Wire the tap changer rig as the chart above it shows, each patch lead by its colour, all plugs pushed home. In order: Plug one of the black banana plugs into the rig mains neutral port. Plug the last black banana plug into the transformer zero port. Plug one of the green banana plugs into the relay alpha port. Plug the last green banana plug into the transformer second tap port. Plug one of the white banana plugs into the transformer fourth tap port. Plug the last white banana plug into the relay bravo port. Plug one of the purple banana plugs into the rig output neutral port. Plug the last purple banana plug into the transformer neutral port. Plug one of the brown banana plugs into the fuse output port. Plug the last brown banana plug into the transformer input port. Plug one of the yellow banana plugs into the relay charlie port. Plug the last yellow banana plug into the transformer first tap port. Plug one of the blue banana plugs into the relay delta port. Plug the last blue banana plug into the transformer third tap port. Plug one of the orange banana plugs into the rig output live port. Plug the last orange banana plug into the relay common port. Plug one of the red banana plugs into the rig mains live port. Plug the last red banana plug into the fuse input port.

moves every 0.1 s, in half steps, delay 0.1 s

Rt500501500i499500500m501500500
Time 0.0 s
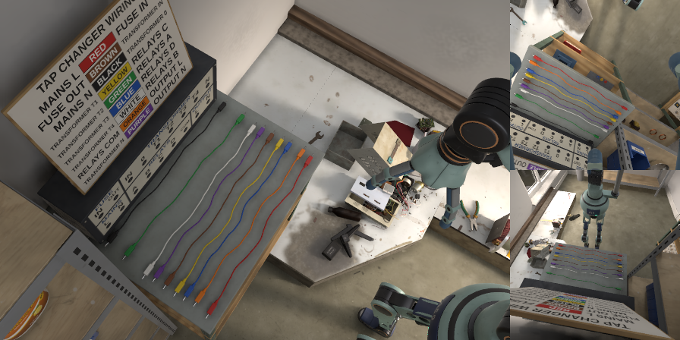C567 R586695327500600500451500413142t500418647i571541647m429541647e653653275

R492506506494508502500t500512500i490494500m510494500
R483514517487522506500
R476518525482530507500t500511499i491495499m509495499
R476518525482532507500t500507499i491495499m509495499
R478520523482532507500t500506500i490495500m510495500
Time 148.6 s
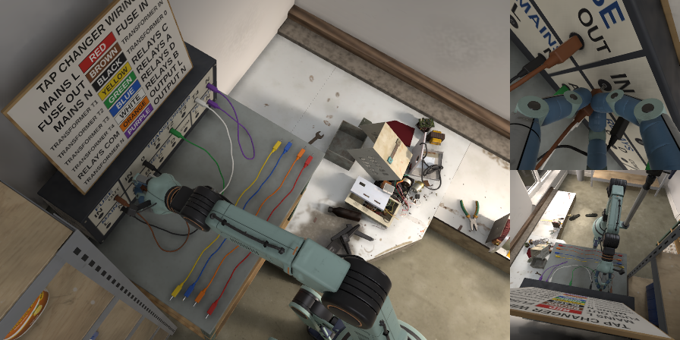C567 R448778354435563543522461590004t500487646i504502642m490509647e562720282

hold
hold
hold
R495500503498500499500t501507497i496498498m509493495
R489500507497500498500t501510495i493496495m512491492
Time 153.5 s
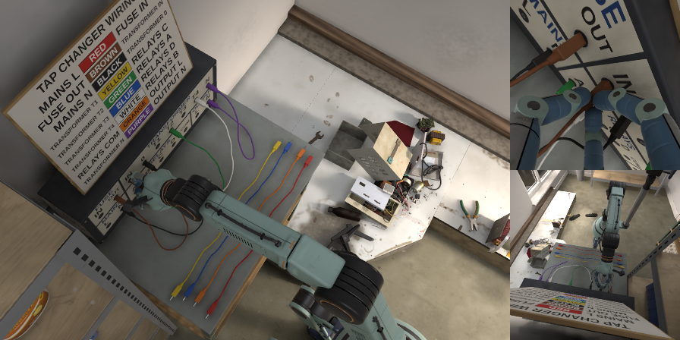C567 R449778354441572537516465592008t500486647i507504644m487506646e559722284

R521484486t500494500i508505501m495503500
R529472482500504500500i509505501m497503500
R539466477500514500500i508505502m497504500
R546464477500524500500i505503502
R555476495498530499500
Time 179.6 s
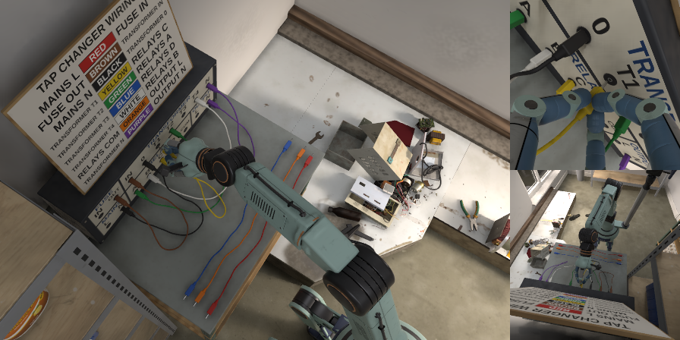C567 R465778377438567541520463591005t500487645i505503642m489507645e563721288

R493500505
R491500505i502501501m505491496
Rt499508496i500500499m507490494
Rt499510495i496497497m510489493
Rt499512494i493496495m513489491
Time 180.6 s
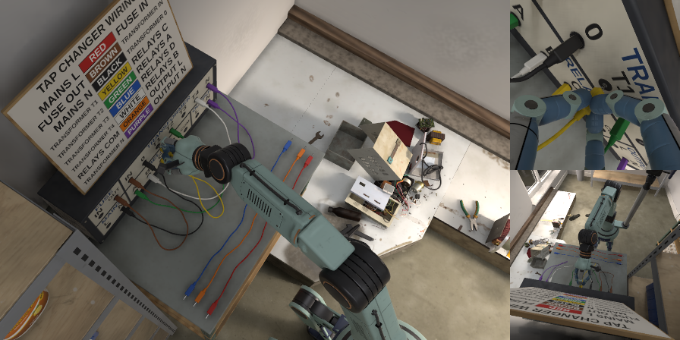C567 R464778378438567541519463591003t500488645i502501640m488506645e562723290

R491504505t499519489i489493492
R488506509
R487504510
R484506510t499520488
R481506511
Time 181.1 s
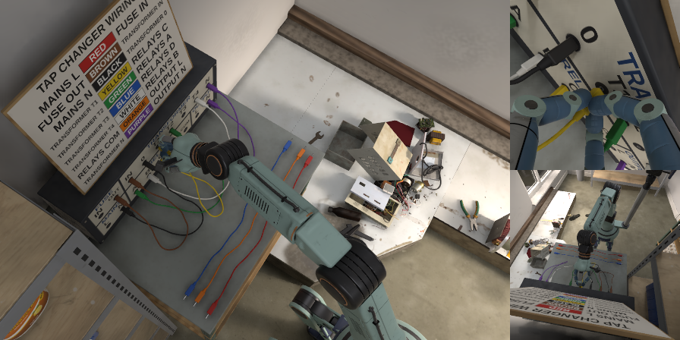C567 R462778379438568539518463591002t500487645i501501639m488506645e560724292

Rt499520488i491494494
hold
hold
R495504503t499510495i496497498m512491493
R500502500t500501500i499500500m501500500
R501502498t500498500i502501500m498501500
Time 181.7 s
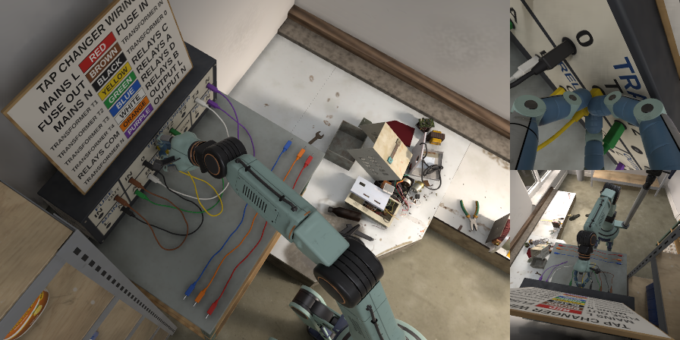C567 R461778380438568539518463591002t500487645i501500639m488506645e560725292

R502500497t500500499i500500499m500500499
R509498495t500499499i502501499m499500499
R515494491i501500500m500499500
R521484486t500497500i503501501m498500500
R529474482500504500500t500498500i502501501m498500500
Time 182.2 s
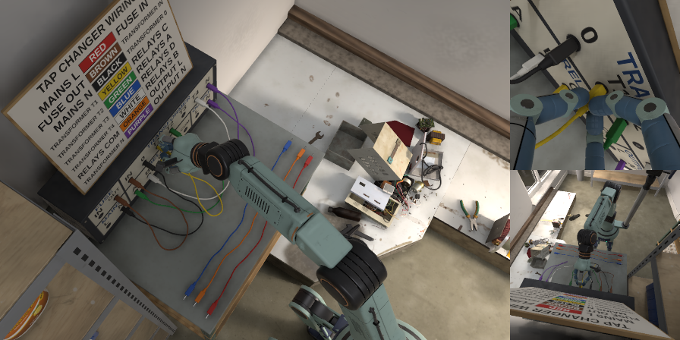C567 R463777378438568539518463591006t500485645i502501638m486508645e561723291

R537466476498514499500t500498501i507504504m498501501
R543464475498522499500t500498501i510506505m498502501
R552474485498530499500t500497502i510507506m498502501
R560490498498534499500i508505504
R564504509498536499500i505503503
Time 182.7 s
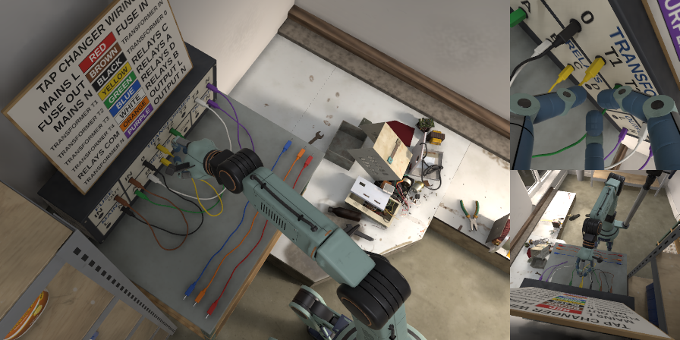C567 R475769373445568548532464588018t500481646i512507644m484509646e570717281

R566512516498536499500t500499500i503502501
R568514517498536499500i502501501
R568512517498536499500
R570512517498538499500m499501500
R569514516498538499500
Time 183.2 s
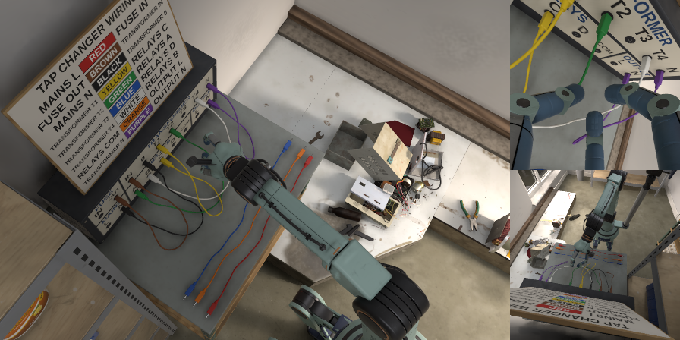C567 R493772377464569563559465573024t500480647i517510646m483509646e575714275

R568514517498536499500
R569514519498536499500
R565516518498536499500
R563520517500536497500
R563524517500538497500
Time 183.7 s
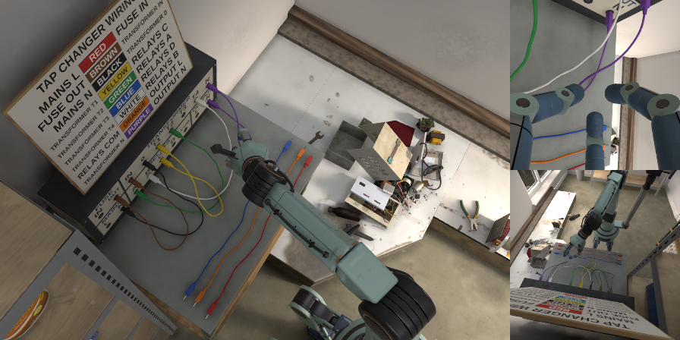C567 R513776382487570570580466549025t500479646i517510647m482510646e577713274

R560528517498538499500
R559536516498536499500
R556542516498536499500
R552544515498536499500
R549546513498534499500
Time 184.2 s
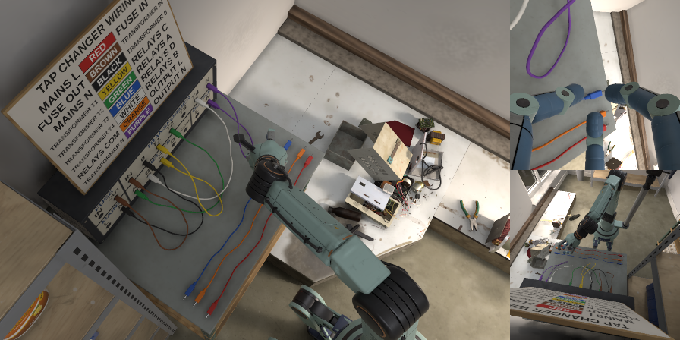C567 R530784387512571569592465520025t500479646i517510647m482510646e574714277

R540544511498530499500
R531538509498524499500
R516520505498514499500
R504506501
hold
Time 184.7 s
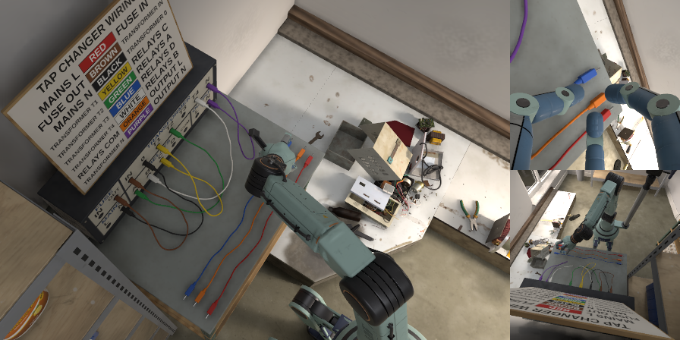C567 R541794389529572563594465497025t500479646i517510647m482510646e570717284

R500500500
R502502504
R508516519
R514532534500502500500
R518540542
